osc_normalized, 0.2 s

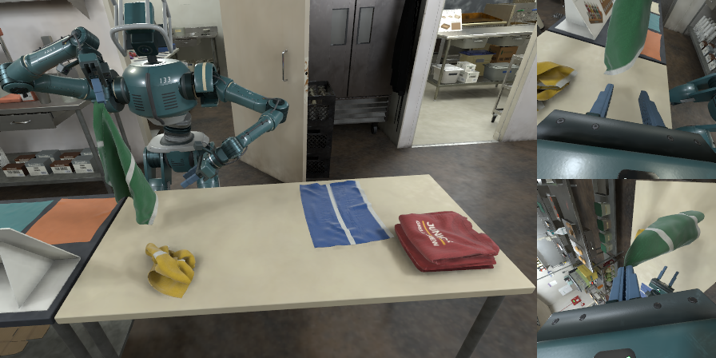R 454 -38 1271, 66 28 -70, -65 -27 -71, 2. L 438 152 966, 4 -85 -53, -100 -5 1, 45. Base. Camera 1353 438 1524, -85 1 -53, 4 100 -5

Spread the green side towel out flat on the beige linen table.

[0.003, -0.010, 0.000, 0.000, 0.001, 0.173, 0.92, -0.021, -0.001, 0.024, 0.002, 0.000, 0.026, 0.18, 0.000, 0.000, 0.000]
